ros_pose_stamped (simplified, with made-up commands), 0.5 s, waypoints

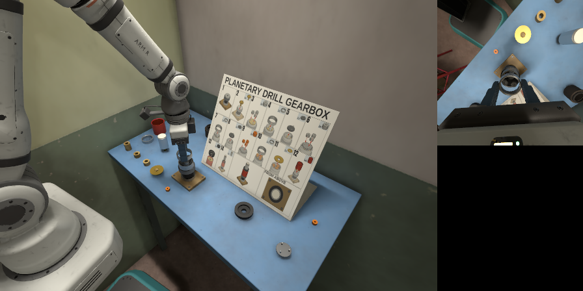R 444 -93 122, 0 0 -100, 78 62 0, 48. Base. Camera 35 -482 593, 66 42 -63, 51 -86 -3
pose: {position: {x: 0.4443, y: -0.0928, z: 0.1221}, orientation: {x: 0.436, y: 0.900, z: -0.001, w: 0.001}}
gripper: {position: 0.0478}
base: {forward: 0.0000, left: 0.0000, turn_left: 0.000}

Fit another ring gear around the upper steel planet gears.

pose: {position: {x: 0.4440, y: -0.0937, z: 0.1125}, orientation: {x: 0.436, y: 0.900, z: -0.001, w: 0.001}}
gripper: {position: 0.0431}
base: {forward: 0.0002, left: 0.0000, turn_left: 0.000}
